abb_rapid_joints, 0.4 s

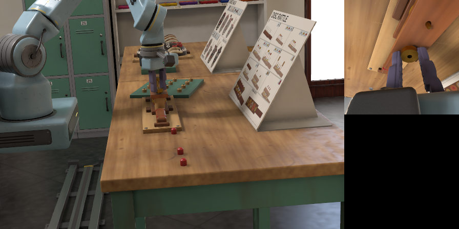R joints -43 45 -71 130 45 59 147, 431 -56 89, 1 0 -100, 78 62 1, 23. Torso joints 505. Base. Camera 386 -1626 405, 5 97 -25, 100 -7 -6
MoveAbsJ [-42.8,45.4,-70.6,130.4,45.2,59.0,146.6], vmax, fine, tool0;
g_MoveTo 22.9;
Set_torso [504.9];
Set_base [0.0,0.0,0.0];

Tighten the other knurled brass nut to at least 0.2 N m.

MoveAbsJ [-42.7,45.3,-70.4,130.4,45.1,58.9,146.1], vmax, fine, tool0;
g_MoveTo 33.1;
Set_base [0.0,0.2,0.0];
